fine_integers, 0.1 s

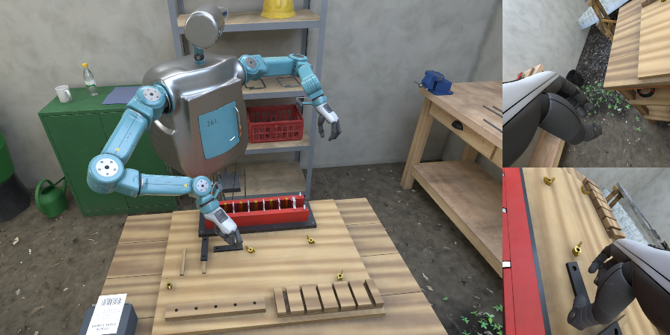R 414 -262 892, 0 0 -100, 100 -2 0, 27, tips 16 18 107, 16 76 108, 6 43 74. L 421 331 1057, 0 0 -100, -100 0 0, 23, tips 15 -28 124, 22 -66 125, 5 -66 125. Base. Camera 1002 -763 1716, -57 60 -56, 74 67 -3
41369,-26238,89230,22469,21933,37,2684,1577,1777,10651,1609,7613,10790,623,4309,7404,42100,33132,105661,-22165,22228,18,2345,1529,-2770,12449,2154,-6581,12531,451,-6649,12509,0,0,0

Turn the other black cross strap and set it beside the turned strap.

41434,-26428,89230,24206,19996,35,2716,1524,1736,10647,1607,7618,10784,624,4310,7416,42108,33140,105643,-22169,22230,19,2366,1536,-2761,12451,2151,-6554,12535,453,-6656,12506,-6,10,-2
